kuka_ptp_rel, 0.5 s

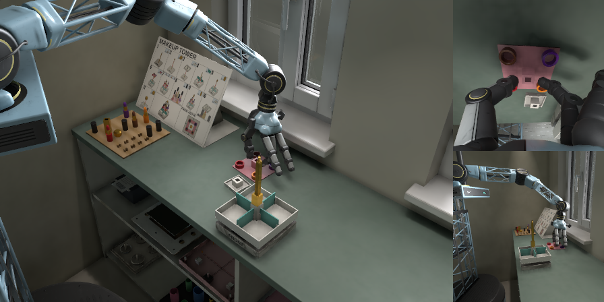R joints -35 89 -52 70 62 62 49, 785 78 46, -20 -10 -98, 30 -95 4, 39, tips 0 -32 176, 30 124 157, 0 30 178, -30 125 157. Torso joints 706. Base. Camera 165 -1034 1009, 33 73 -59, 91 -41 0

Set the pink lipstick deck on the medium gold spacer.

PTP_REL {A1 0.27, A2 0.51, A3 0.34, A4 -0.54, A5 0.00, A6 -0.34, A7 0.21}
GRIP(21.7)
SET_thumb({thumb_x 0.0, thumb_y 5.5, thumb_z -0.1})
SET_middle({middle_x 0.0, middle_y -6.8, middle_z 0.0})
